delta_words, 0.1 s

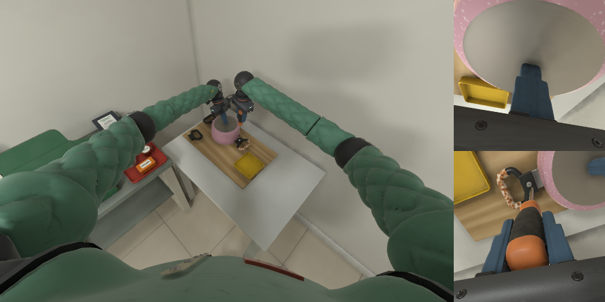R 74 683 709, 0 100 0, -59 0 81, 29. L -8 797 790, 30 91 -30, 71 0 70, 0. Base. Head 5 53. Camera 1662, 0 81 59, 100 0 0

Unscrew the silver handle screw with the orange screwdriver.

R left 1 away 1 tipaway 0 close 29 L right 1 down 8 near 1 tipaway 0 B500500500 E500500
